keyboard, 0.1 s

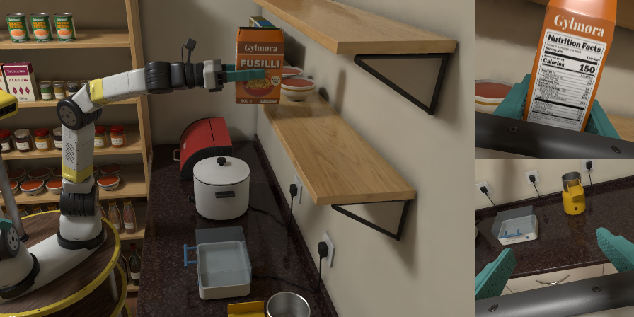R -535 585 689, 88 45 16, 18 -1 -98, 110. L 59 276 1019, 99 -8 7, 7 0 -100, 55. Camera 1917, 1 47 88, 100 -2 0

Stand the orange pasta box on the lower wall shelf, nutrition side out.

L> d22 f2 w2 e1 x4
